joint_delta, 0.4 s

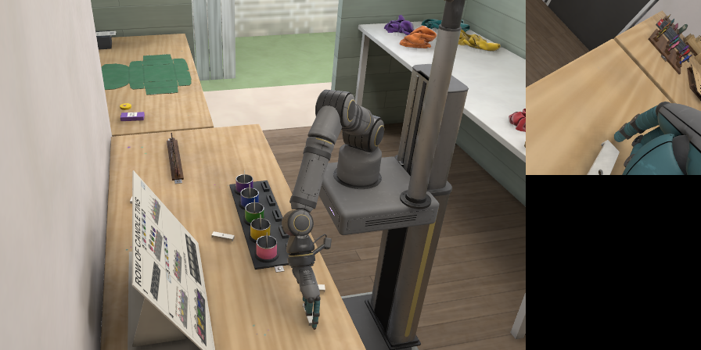R joints -43 47 8 90 51 23 -85, 345 450 17, 0 0 -100, 3 100 0, 53, tips 13 -5 104, 13 84 105, 5 37 62. Torso joints 588. Base. Camera 659 1312 971, -19 -83 -53, -98 21 1

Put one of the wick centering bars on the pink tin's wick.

R505507506499503494492499t500500500i500500500m500500500 B500500500
